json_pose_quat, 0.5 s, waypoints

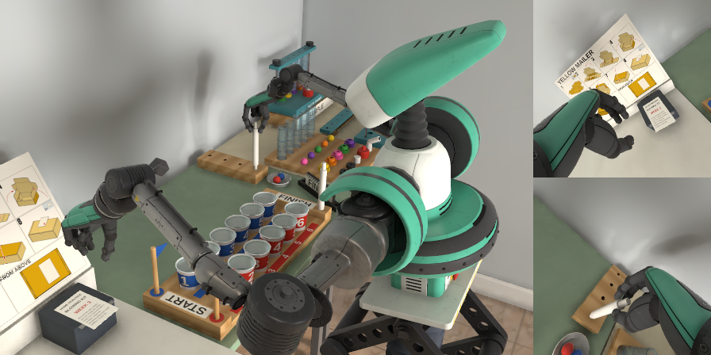R 661 -443 179, 1 0 -100, 99 12 1, 13, tips 15 32 124, 24 61 125, 6 61 125, -10 41 61, -21 40 56. L 491 434 311, 5 0 -100, -100 -1 -5, 28, tips 15 -25 124, 24 -68 125, 6 -69 125, -10 -40 66, -21 -39 59. Base. Camera -241 1103 998, 42 -76 -49, -87 -50 2
{"right": {"position": [0.661, -0.443, 0.179], "rotation": [0.003, 0.663, 0.748, 0.004], "gripper": 0.013, "thumb": [0.015, 0.032, 0.124], "index": [0.024, 0.061, 0.125], "middle": [0.006, 0.061, 0.125], "ring": [-0.010, 0.041, 0.061], "little": [-0.021, 0.040, 0.056]}, "left": {"position": [0.491, 0.434, 0.311], "rotation": [0.020, -0.712, 0.702, -0.017], "gripper": 0.028, "thumb": [0.015, -0.025, 0.124], "index": [0.024, -0.068, 0.125], "middle": [0.006, -0.069, 0.125], "ring": [-0.010, -0.040, 0.066], "little": [-0.021, -0.039, 0.059]}, "base": [0.000, 0.000, 0.000]}

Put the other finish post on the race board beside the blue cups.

{"right": {"position": [0.605, -0.388, 0.216], "rotation": [0.004, 0.667, 0.745, 0.004], "gripper": 0.000, "thumb": [0.015, 0.036, 0.123], "index": [0.024, 0.060, 0.125], "middle": [0.006, 0.058, 0.124], "little": [-0.021, 0.040, 0.055]}, "left": {"position": [0.491, 0.435, 0.311], "ring": [-0.010, -0.041, 0.065], "little": [-0.022, -0.040, 0.058]}}
